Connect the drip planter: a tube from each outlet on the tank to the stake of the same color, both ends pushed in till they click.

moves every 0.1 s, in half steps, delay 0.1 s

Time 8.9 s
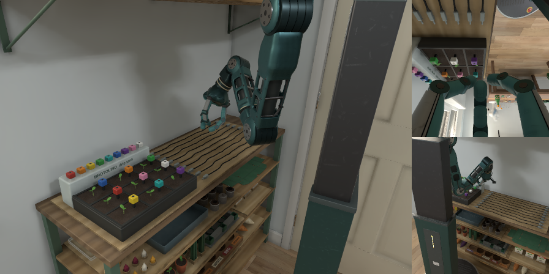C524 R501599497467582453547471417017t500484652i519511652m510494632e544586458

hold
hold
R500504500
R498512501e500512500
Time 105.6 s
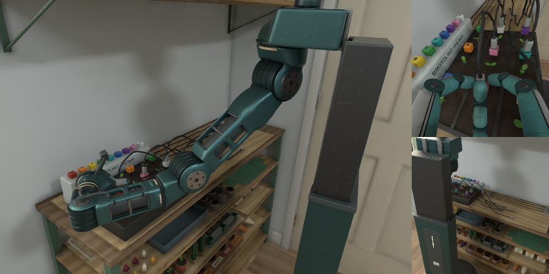C524 R433627439520549585569554452019t500482647i520511652m511494631e491598413

Rt500500501
R501496502499500498500t500499501
R502480506494500491500
R503466507490500487500t500498501
R503474507t500498501
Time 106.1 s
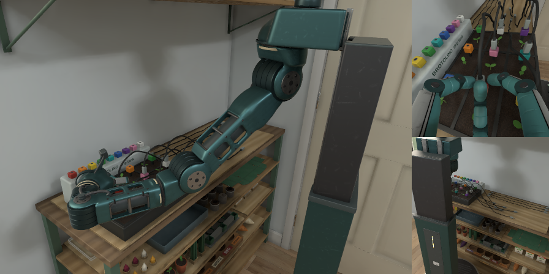C524 R433626440521550584571552452019t500482648i519511652m511494631e491599413

R502490504t500498502
hold
Rt500498502
hold
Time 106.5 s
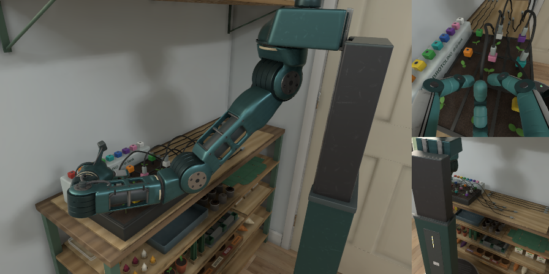C524 R434622441523551583573547450020t500480650i519511652m511494631e492599414

Rt500497502
Rt500520497i485491496
Rt500522495i479488488
Rt500520494i479488487
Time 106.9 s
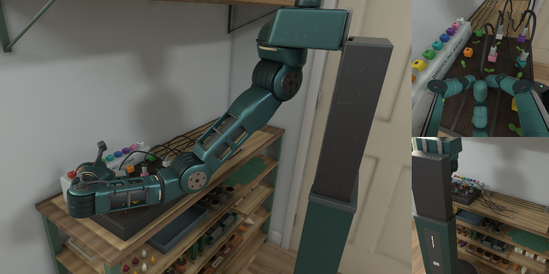C524 R434622441523551583573548450009t500489651i512507650m511494631e492599414

Rt500518492i480488485
Rt500522488
Ri480489485
hold
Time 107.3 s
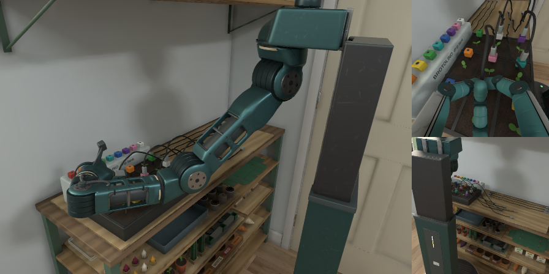C524 R434622440523551583572548450004t500493652i510506649m511494631e492599414

R503502501499500498500
hold
hold
R500510500
R501516502
